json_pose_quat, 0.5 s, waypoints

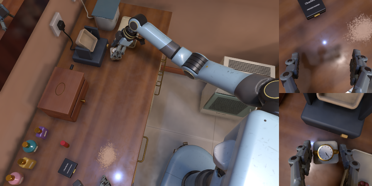R 722 -375 50, 46 30 -83, 54 -84 0, 64. L 490 248 57, 37 -21 -90, -46 -89 2, 104. Camera 323 168 1017, 17 -36 -92, -91 -42 0
{"right": {"position": [0.722, -0.375, 0.050], "rotation": [0.081, -0.920, -0.267, -0.276], "gripper": 0.064}, "left": {"position": [0.490, 0.248, 0.057], "rotation": [0.059, 0.949, -0.227, 0.211], "gripper": 0.104}}

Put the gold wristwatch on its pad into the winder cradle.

{"right": {"position": [0.735, -0.365, 0.156], "rotation": [0.107, -0.826, -0.153, -0.531], "gripper": 0.056}, "left": {"rotation": [0.059, 0.949, -0.227, 0.212]}}
